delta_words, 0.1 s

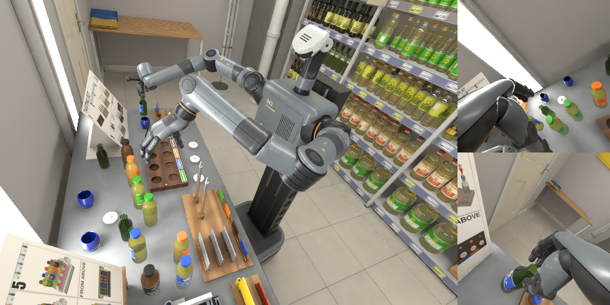R -410 683 1230, 1 100 1, -42 0 91, 31, tips 17 23 123, 26 71 124, 6 71 124, -13 40 67. L -127 477 539, 0 100 0, 84 0 55, 96, tips 17 13 122, 29 -106 123, 6 -107 125, -18 -107 121. Base. Camera 815, 11 64 76, 99 -17 0

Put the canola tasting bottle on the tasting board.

R down 1 tipaway 0 close 7t500504500i500497500m500496500r500500500 L right 0 tipaway 0 B500500500
